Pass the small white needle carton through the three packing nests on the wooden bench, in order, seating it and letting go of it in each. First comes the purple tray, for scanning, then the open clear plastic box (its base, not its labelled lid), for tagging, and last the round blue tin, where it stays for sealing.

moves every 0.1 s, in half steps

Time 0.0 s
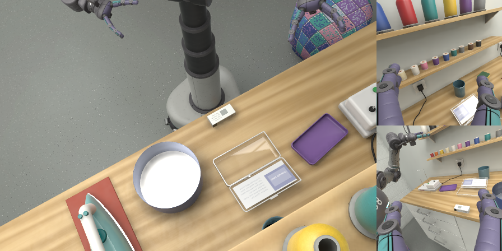C566 R435691411590507456456525414083t500450596i508549597m492549597e369676476 L546657364502507400404528500083t500550596i508451597m492451597e575693434

hold
L494502492503500500500t500496500i500504500m500504500
L487508478506502501500t500493500i500507500m500507500
L471516459512504499500t500490500i500510500m500510500
L456524441517504500500t500489500i500510500m500510500
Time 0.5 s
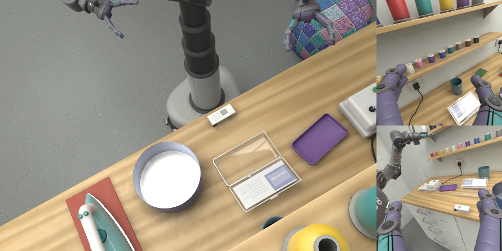C566 R435691411590507456456525414083t500450596i508549597m492549597e369676476 L541660358500514401404527504071t500541596i508460597m492460597e575689431

L441532431521506502500t500491500i500511500m500511500
L431540431523506501500t500493500i500504500m500504500
L425544436523506501500t500495500i500504500m500504500
L424546441523508501500t500498501i500504500m500504500
L421548448523508501500t500485499i500517498m500517498
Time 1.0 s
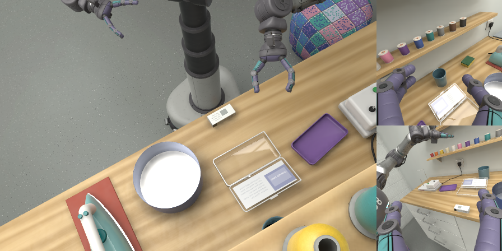C566 R435691411590507456456525414083t500450596i508549597m492549597e369676476 L522672340493535406404524516052t500532597i508469597m492469597e567672416

L418552453523506501500t500503500i500501500m500501500
L415554460523506501500t500502499i500498500m500498500
L414554465524508503500t500504499
L413556471526508502500t500500499
L414558475526508502500
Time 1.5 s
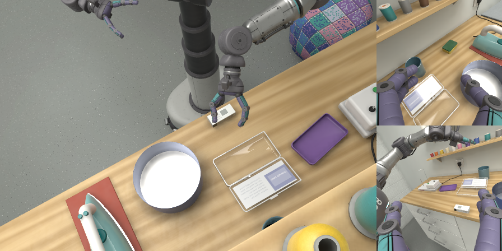C566 R435691411590507456456525414083t500450596i508549597m492549597e369676476 L498688330487555418405518527049t500531596i508470597m492470597e549663400

L413560481526508502500e426510454
L414560485527508500500
L414560490530508501500
L412558494530508501500
L413558498530510501500
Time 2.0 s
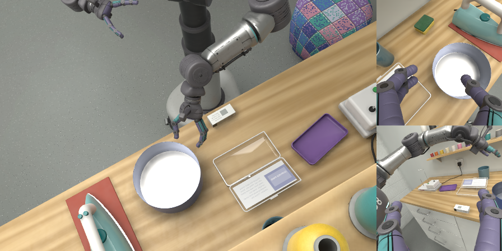C566 R435691411590507456456525414083t500450596i508549597m492549597e369676476 L473705327481575437408508538050t500531596i508470597m492470597e526667390

L418554499530510501500
L435544502526506502500
L453530504518504502500
L474516501
L491504501503502500500
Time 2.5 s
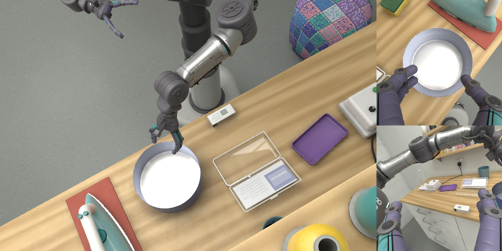C566 R435691411590507456456525414083t500450596i508549597m492549597e369676476 L459715327478585452410500543050t500531596i508470597m492470597e508675388

L500498500
hold
hold
R500504500 L500504500
R500516500e500516500 L500516500e500518500
R501530502e501534502 L500530500e500534500
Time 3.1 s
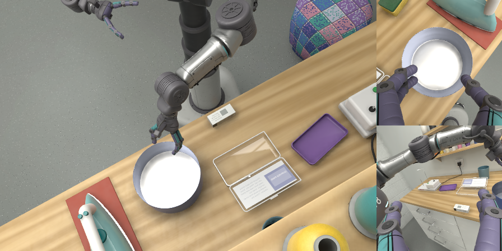C566 R435692411590507456456525414083t500450596i508549597m492549597e369678476 L459715327477585453410500544050t500531596i508470597m492470597e507677388

R501542502e500544500 L501542502e502544499
R500552500e500544497 L501552502e502546499
R500550500e500544497 L502550499e500546500
R500544500e499544498 L500544500e500544500
R500536500e500538500 L501536502e500538500
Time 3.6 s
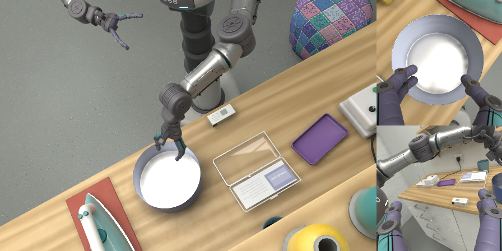C566 R435706411590507456456525414083t500450596i508549597m492549597e369690476 L459729327477585453410500544050t500531596i508470597m492470597e508689388

R500538500e500538500 L500538500e500538500
R501536502e500536500 L500536500e500536500
R500532500e500534500 L500532500e500532500
R500530500e500532500 L500530500e500532500
R500526500e500528500 L500524500e500528503
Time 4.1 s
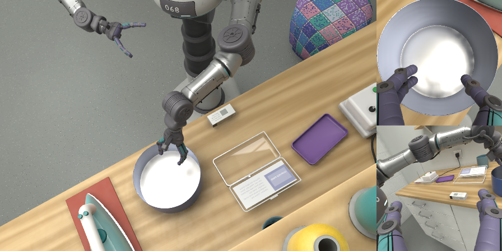C566 R435715411590507456456525414083t500450596i508549597m492549597e369700476 L459738327477585453410500544050t500531596i508470597m492470597e508699388

Re501522502 L501512502e501520502
hold
hold
hold
hold
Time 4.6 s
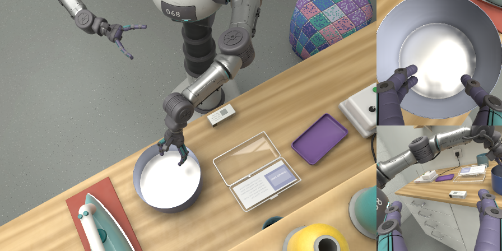C566 R435717411590507456456525414083t500450596i508549597m492549597e369702476 L459740328477585453410500544050t500531596i508470597m492470597e508702388

L500518500
L500536500
L498550501
L501554504
L506536513
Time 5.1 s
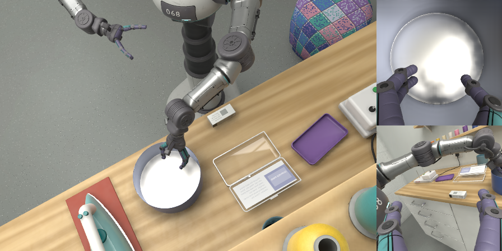C566 R435717411590507456456525414083t500450596i508549597m492549597e369702476 L459750328477585453410500544050t500531596i508470597m492470597e508706387

L511516519
R501500502 L512504524
L511500522
L509500520
L511500522
